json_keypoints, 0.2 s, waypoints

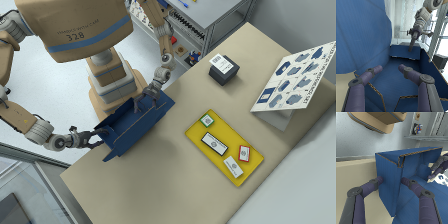R 493 -168 870, 2 62 -79, -24 77 60, 39, tips 0 -28 146, 0 28 146. L 468 40 883, 56 -83 -10, -82 -56 6, 36, tips 0 22 146, 0 -30 146. Base. Camera 873 -12 1860, -33 17 -93, 48 88 -1
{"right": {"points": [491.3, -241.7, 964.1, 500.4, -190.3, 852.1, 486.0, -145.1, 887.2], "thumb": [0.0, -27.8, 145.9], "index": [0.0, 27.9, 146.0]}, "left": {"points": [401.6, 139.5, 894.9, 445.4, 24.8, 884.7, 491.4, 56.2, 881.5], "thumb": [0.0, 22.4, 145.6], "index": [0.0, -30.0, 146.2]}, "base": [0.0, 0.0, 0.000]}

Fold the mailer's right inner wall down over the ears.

{"right": {"points": [492.0, -243.5, 963.5, 498.8, -183.7, 857.5, 488.4, -151.7, 883.4], "thumb": [0.0, -23.6, 144.6], "index": [0.0, 23.9, 146.1]}, "left": {"points": [402.4, 140.8, 888.4, 454.5, 32.0, 878.1, 480.5, 49.1, 875.9], "thumb": [0.0, 8.5, 140.6], "index": [0.0, -9.4, 140.7]}}
